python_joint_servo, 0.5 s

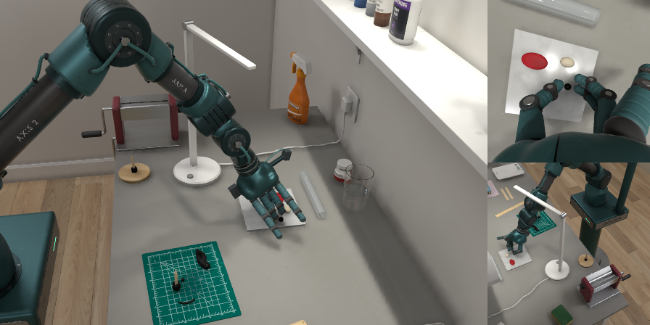R joints -17 45 102 8 8 89, 685 156 29, 44 -1 -90, 23 -97 13, 17, tips 0 -18 144, 35 103 129, 12 17 146, -12 17 147, -35 103 129. Camera 417 -812 852, 16 81 -56, 98 -18 2
arm.servo_j([-0.300, 0.785, 1.784, 0.145, 0.131, 1.558])
arm.gripper.move(0.017)
arm.move_thumb(0.000, -0.018, 0.144)
arm.move_index(0.035, 0.103, 0.129)
arm.move_middle(0.012, 0.017, 0.146)
arm.move_ring(-0.012, 0.017, 0.147)
arm.move_little(-0.035, 0.103, 0.129)

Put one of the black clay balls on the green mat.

arm.servo_j([-0.300, 0.787, 1.784, 0.146, 0.130, 1.558])
arm.gripper.move(0.006)
arm.move_thumb(0.000, -0.012, 0.143)
arm.move_index(0.035, 0.099, 0.132)
arm.move_middle(0.012, 0.012, 0.146)
arm.move_ring(-0.012, 0.011, 0.146)
arm.move_little(-0.035, 0.099, 0.132)
